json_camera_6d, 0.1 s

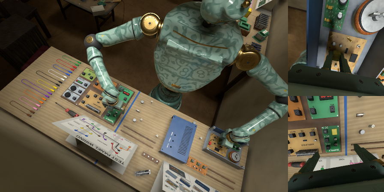R -185 81 953, -9 45 89, 94 34 -7, 110. L 512 305 1025, -10 44 89, -46 77 -44, 21. Base. Camera 1034, 10 -44 -89
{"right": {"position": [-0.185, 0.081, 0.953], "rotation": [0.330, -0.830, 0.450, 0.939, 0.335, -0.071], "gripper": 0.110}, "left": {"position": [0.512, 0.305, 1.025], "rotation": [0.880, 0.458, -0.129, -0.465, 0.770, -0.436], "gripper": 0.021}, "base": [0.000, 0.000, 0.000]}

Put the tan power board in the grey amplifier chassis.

{"right": {"position": [-0.185, 0.081, 0.953], "rotation": [0.330, -0.830, 0.450, 0.939, 0.335, -0.071], "gripper": 0.110}, "left": {"position": [0.513, 0.305, 1.026], "rotation": [0.879, 0.459, -0.128, -0.464, 0.767, -0.443], "gripper": 0.000}, "base": [0.000, 0.000, 0.000]}
